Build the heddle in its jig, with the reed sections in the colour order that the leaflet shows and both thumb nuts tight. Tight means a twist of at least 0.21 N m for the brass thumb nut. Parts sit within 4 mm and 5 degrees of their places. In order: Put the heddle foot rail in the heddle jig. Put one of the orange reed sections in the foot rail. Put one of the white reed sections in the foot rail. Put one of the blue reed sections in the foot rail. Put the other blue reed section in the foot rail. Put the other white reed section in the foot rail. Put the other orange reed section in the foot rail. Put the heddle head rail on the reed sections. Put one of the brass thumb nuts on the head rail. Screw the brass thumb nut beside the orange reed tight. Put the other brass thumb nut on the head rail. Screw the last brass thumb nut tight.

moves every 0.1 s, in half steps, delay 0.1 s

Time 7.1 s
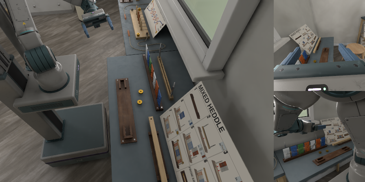C552 R454613427538515409407511464110e354566464

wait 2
R501506502504498500500
R505514507509496501500
R507522512515496500500
R510530520522494500500
R509540527530492500500e512470471
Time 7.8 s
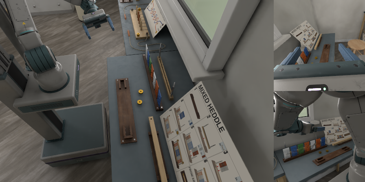C552 R455616429540522411408514462110e354565463

R510548535537490500500e514462462
R509552546542490502500e519460457
R505556559548490501500e520460455
R502558571555490503500e523456447
R497556581562492502500e529456440
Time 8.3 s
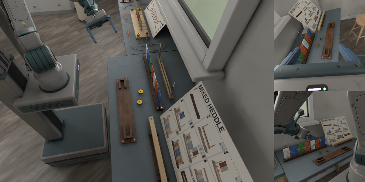C552 R457630440547552429412528462110e358557454

R490550595567494505500e533454434
R484536606570496506500e537454428
R489510609570494506500
R508474592557484502500
R535444557537474495500
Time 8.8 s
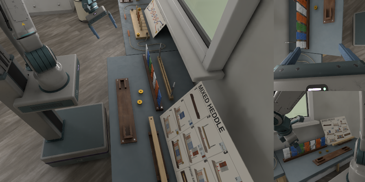C552 R455638466548584473412543478110e366545437

R554432521517468489500
R563432500505466485500
R564440493498466484500e528486443
R568450491495466483500e536490450
R570462490492468486500e544492455
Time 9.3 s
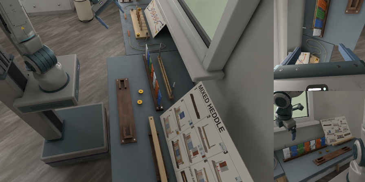C552 R469621470561580498427555460110e374539417

R569474488490468487500e549494462
R569486488486468488500e552498469
R566500492485468489500
R565512495483470490500
R562522493479470491500e560504494
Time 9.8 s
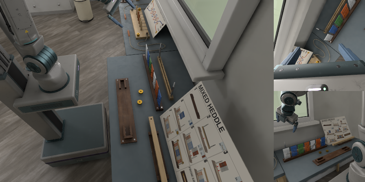C552 R487616467568573508448555435110e388538408

R557530496477470492500e556506505
R553538502475468491500e554510514
R550544501473470492500e553512519
R544544501474470494500e547512524
R538544503474472494500e541512526
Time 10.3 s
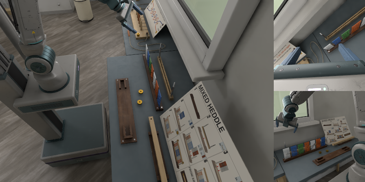C552 R501625467570571510472540413110e403540409

R532544504474472494500e537514530
R528544504474474494500e530514531
R523540503474476496500e527514532
R519536505476478495500e522514532
R517532504479480496500e519512529
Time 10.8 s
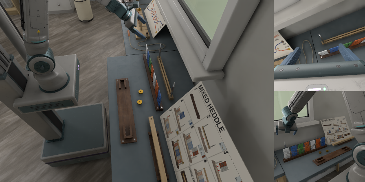C552 R509637468571570510496519402110e412543417

R512528504481482495500e513512527
R512524502483484496500e510510524
R507518501486488497500e508508518
R506514500488490498500e506506515
R504510500493494499500e503504512
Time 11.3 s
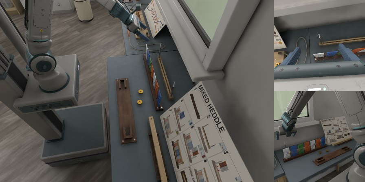C552 R512643469571569509510503401110e416546424

R503504501496496500500
hold
hold
hold
R520518502500500500476
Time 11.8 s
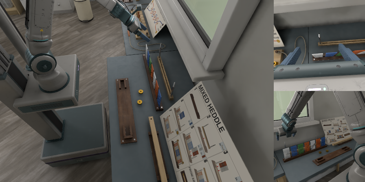C552 R513644469571570509513500401110e416547425

R544538506502500499460
R571562509502502499460
R583572511502502499460
R576568511500500500466
R562556509500500500490
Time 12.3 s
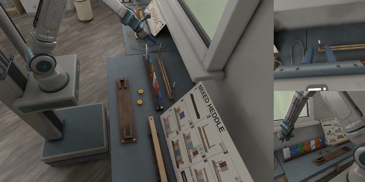C552 R528657471571569509512501401027e429555432

R548542506
R539534505
R524522505
R510508502501500497478
hold
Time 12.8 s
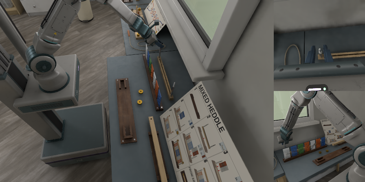C552 R538667472571569509512501401022e440565436

R500498500500500500500
hold
R500496500
R497476499
R493452499
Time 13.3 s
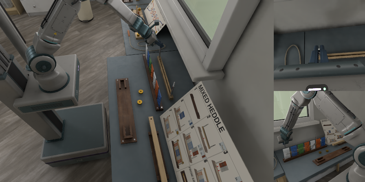C552 R538666472572569509512501401005e441566436

R481422497
R469402498
R461386499
R458384498
R455396501497498499500
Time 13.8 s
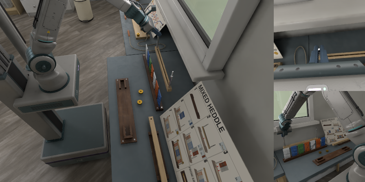C552 R532646472572569509511502401005e430555429

R453412502
R450440504
R446472501
R439506504
R430532503
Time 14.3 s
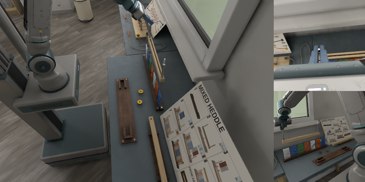C552 R518627473572569510512501401005e416545420

R420556505
R412574507
R409584506498498501500
R413584504
R427574502
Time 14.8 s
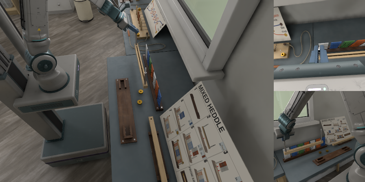C552 R496645475572569511513502401005e409544423

R445564503
R468552501
R485542500496500500500
R495522498
R497508499
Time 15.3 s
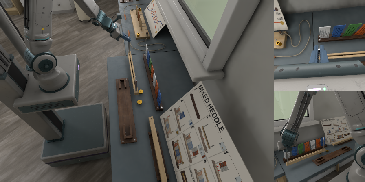C552 R486659475572569510513501401005e412546429

hold
hold
R501514497
R501528497
R501534497
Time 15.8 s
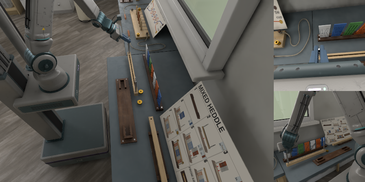C552 R486661475572569510513501401005e414547431

R499528498497500499500
R497520497
R499512498
hold
R500500500
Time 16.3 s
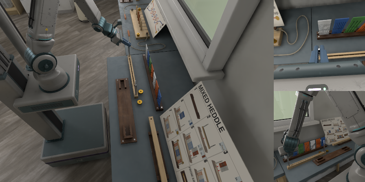C552 R486667475572569510513500401005e418550434

hold
hold
R500500500500500500525
hold
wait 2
R497488499
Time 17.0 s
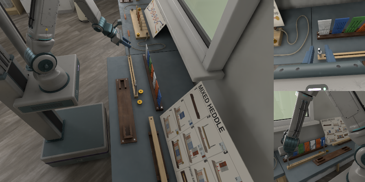C552 R486667475572569510513501401030e419551434

R490466498
R478454488500508500500
R463460470500522500500
R455484449500540500500
R452508431500558500500
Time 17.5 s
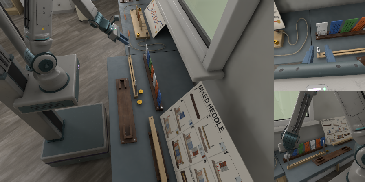C552 R482660472572569505506501400030e411546430

R467522421498572501500
R492528419498576501500
R518530423500578500500
R534530427500578500500
R540528429501578502500
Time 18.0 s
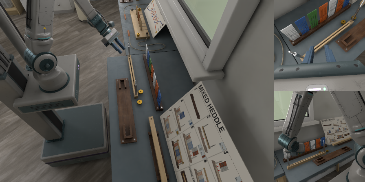C552 R475664455564570468455501411030e414549436

R540528431501576502500
R539528434500574500503
R537526439500572500500
R529522451500560500500
R520516466500542500500
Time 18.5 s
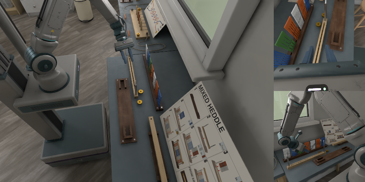C552 R486672436525571434406501466033e432561440

R512508482500524500500
R505502491
hold
hold
hold
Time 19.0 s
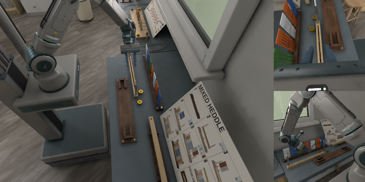C552 R489674431510571430401500487033e438565439

R502528504513500501500
R500558506528500504500
R500574506532498504500
R500574506528498504500
R500564506519500503500
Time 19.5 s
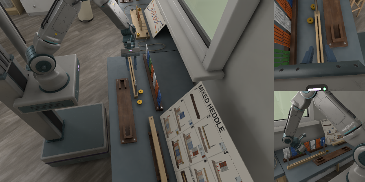C552 R490684432509581441401501486033e441566437

R501550502
R500528500
R498512501500498500467
hold
R500500500500500500500
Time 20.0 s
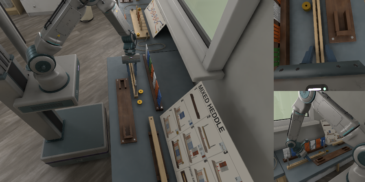C552 R490694433508585448401501486022e446571437

hold
R500496500
R499476498
R499454492
R496448469
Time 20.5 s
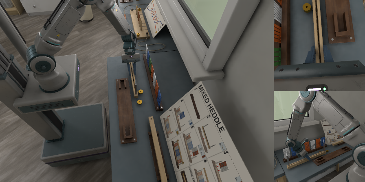C552 R490692433508585448401501486022e445570436

R491454441502500504500
R484470409502500506500
R480482389502502506500
R478490381502502506500
R478490381502502506500
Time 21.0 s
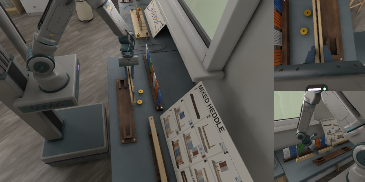C552 R486683412506586450401498486022e440560425

R478490381502502506500
R479490383502500506500
R480490391502500506500
R482492406502502506500
R488506436
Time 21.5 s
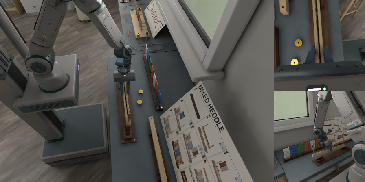C552 R481681382501588452401494486022e436554410

R494516466499500503500
R497514488
R499504498500500500500
hold
hold
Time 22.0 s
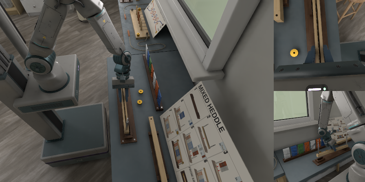C552 R479684375500588452401492486022e438555406

R500500500
R500504500
R502508499
R503510501
R503510501
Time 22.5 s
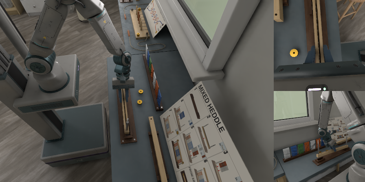C552 R480685375500588452401492486022e439556406

R502510499500498500500
R504508498
R506506500502494499500
R506504498
R504502494
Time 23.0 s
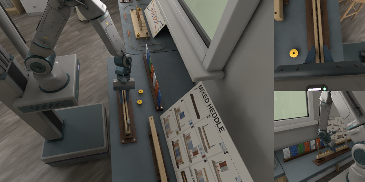C552 R480687375500588452401492485022e441557407

R502502490
R501504491498498501500
R500506496496498500500
R501508497493498499500
R502508499492500497500
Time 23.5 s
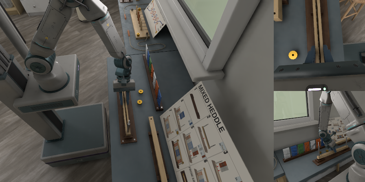C552 R481688374500587451401492485022e442558407

R506506500494504496500
R505506502498504494500
R505508502499502492500
R503512503501502491500
R502510504501500491500
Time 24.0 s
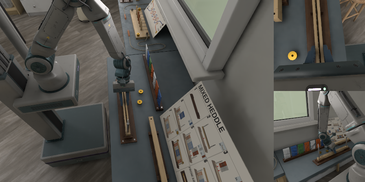C552 R481690374503586448401495486022e444560411

R501510502501500491500
R499508503500500494500
hold
hold
R501500502
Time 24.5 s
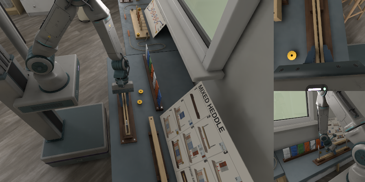C552 R481693374508585449401501486022e445561415

hold
R501500502500500500512
hold
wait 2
R500490500
R501466502
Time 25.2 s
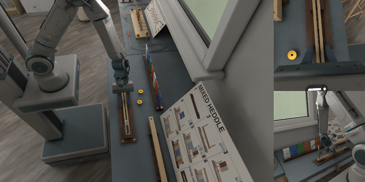C552 R481693374508585449401501486034e445561415

R510446513500500500497
R530436535
R553436558497500499496
R566440574496500500500
R572446583496500500497
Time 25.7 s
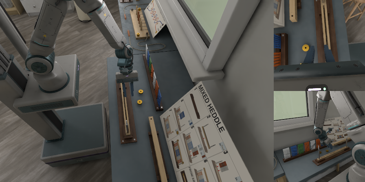C552 R487680381508585448401501486027e437555412

R573452586
R576458588496500500500
R576464589
R577470591496500500500
R575474586
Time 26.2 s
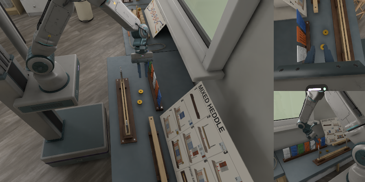C552 R506667404508583445401500486024e440558418

R565482577497500499500
R547488554
R529492533
hold
R503500503
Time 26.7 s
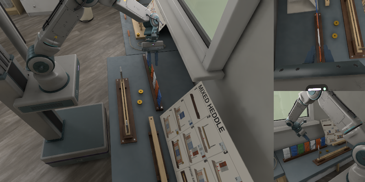C552 R520662421508582444401500487024e447567426

hold
hold
R499520498499500498500
R499542498
R499552498
R499546498
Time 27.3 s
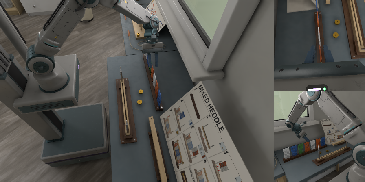C552 R521666421509582444401501486024e449569427

R499528498
R500514500500498500476
hold
hold
hold
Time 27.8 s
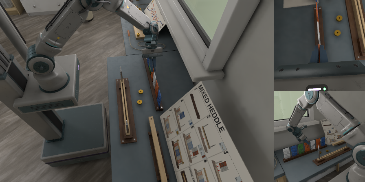C552 R520673421509582444401501486003e451572428

R500496500
R500476500
R495454498
R475452487
R449466471
R421480455502502499500
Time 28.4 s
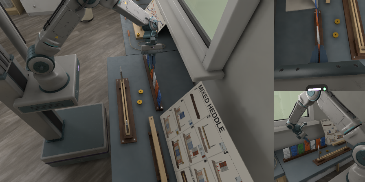C552 R518666420509582444401501486003e447567426

R401488444503502501500
R390490440503500503500
R388494440503500503500
R391500448
R399508460503502501500
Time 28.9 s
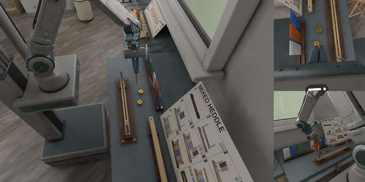C552 R494663406509583446401501486003e430552418

R425514475
R453518487
R480514498
R494506500
hold
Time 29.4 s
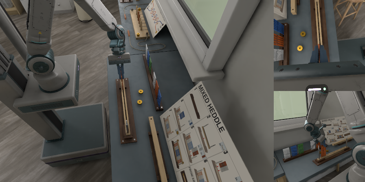C552 R477666400508584446401501486003e422547416

hold
R502504499
R502510499
R503514501
R500514504
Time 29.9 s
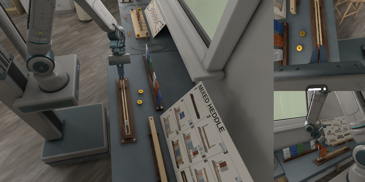C552 R477668400508584446401501487003e423547416

R499510507500498500500
R499506509
R499506509496500500500
R500506506494500500500
hold
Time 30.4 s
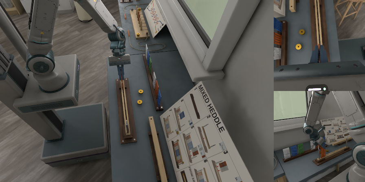C552 R477670402508583444401501486003e425549418

R500502500
hold
R500500500
R500500500499500498519
hold
R500500500500500500500
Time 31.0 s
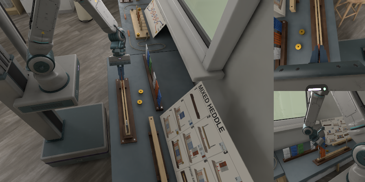C552 R477671402508582444401500486003e426549419

hold
R500496500
R501476502
R503450507
R517434530
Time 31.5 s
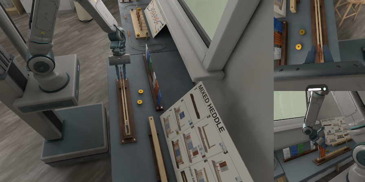C552 R477669403508582444401501486022e425549418

R532432556
R547442582
R554456597
R559482605497500499500
R561504609
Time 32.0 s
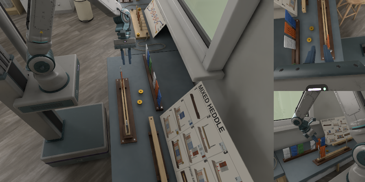C552 R485653418509582444401501486022e422548420

R560520607
R560524607
R560526607
R560528607
R558526602497500499500
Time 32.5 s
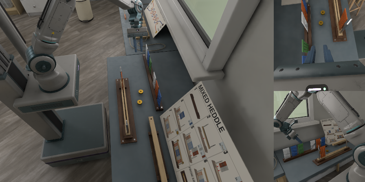C552 R500656444508582443401501486022e437562435

R553524595
R542520574
R527512549
R514504522
R506502508
